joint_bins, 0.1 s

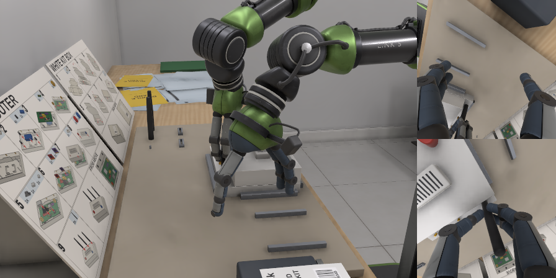R joints -35 37 33 -14 -99 -26, 529 74 102, 7 12 -99, 46 88 14, 5, tips 0 -12 145, 12 9 146, -12 11 146. L joints 1 -2 90 -19 -52 -149, 511 258 108, 0 0 -100, 91 42 0, 122, tips 0 70 145, 12 -69 146, -12 -69 146. Torso joints 776. Base. Camera 643 804 435, -10 -92 -38, -99 11 -1

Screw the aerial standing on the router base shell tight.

131 127 129 151 128 168 0 128 128 128 128 128 128 128 128 128 128 128 128 128 128 128 247 128 128 128 128 128 128 128 128 128 128 128 128 128
